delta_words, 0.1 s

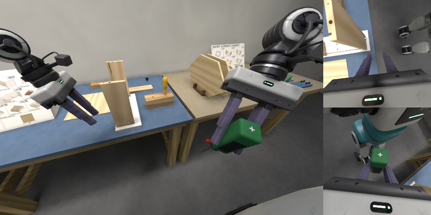R 159 236 148, -36 83 -43, -92 -23 33, 42. L -265 292 298, 32 94 10, 29 0 -96, 44. Base. Camera 470, 0 64 77, 100 0 0

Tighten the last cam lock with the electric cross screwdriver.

R left 26 down 22 away 29 tipaway 9 tipleft 3 close 10 L down 20 away 18 tipaway 3 ccw 1 tipright 9
